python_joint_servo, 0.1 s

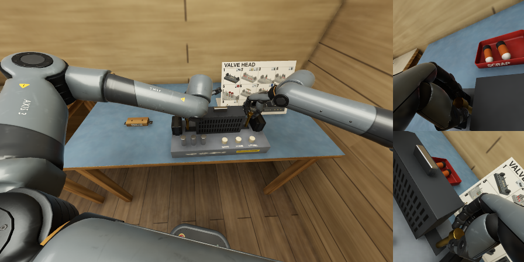R joints 69 69 -69 106 80 -49 15, 631 -150 947, 0 -1 -100, 76 64 -1, 16, tips 17 31 123, 25 64 124, 6 64 124, -13 40 63. L joints 90 59 -92 120 64 -96 131, 560 139 947, 1 0 -100, -64 -77 0, 16, tips 17 -31 123, 25 -64 124, 6 -63 124, -13 -40 64. Torso joints 605. Camera 126 14 1357, 65 12 -75, 19 -98 0
right.servo_j([1.211, 1.204, -1.201, 1.856, 1.399, -0.856, 0.267])
right.gripper.move(0.016)
right.move_thumb(0.017, 0.031, 0.123)
right.move_index(0.025, 0.064, 0.124)
right.move_middle(0.006, 0.064, 0.124)
right.move_ring(-0.013, 0.040, 0.063)
left.servo_j([1.574, 1.023, -1.599, 2.092, 1.121, -1.671, 2.295])
left.gripper.move(0.016)
left.move_thumb(0.017, -0.031, 0.123)
left.move_index(0.025, -0.064, 0.124)
left.move_middle(0.006, -0.063, 0.124)
left.move_ring(-0.013, -0.040, 0.064)
torso.move(0.605)

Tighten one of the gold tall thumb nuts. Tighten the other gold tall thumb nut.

right.servo_j([1.200, 1.196, -1.238, 1.948, 1.040, -0.977, 0.872])
right.gripper.move(0.001)
right.move_thumb(0.019, 0.054, 0.114)
right.move_index(0.024, 0.052, 0.120)
right.move_middle(0.006, 0.052, 0.119)
right.move_ring(-0.013, 0.041, 0.060)
left.servo_j([1.542, 1.167, -1.616, 2.201, 0.954, -1.436, 1.962])
left.gripper.move(0.001)
left.move_thumb(0.020, -0.059, 0.112)
left.move_index(0.024, -0.048, 0.119)
left.move_middle(0.006, -0.047, 0.117)
left.move_ring(-0.013, -0.040, 0.061)
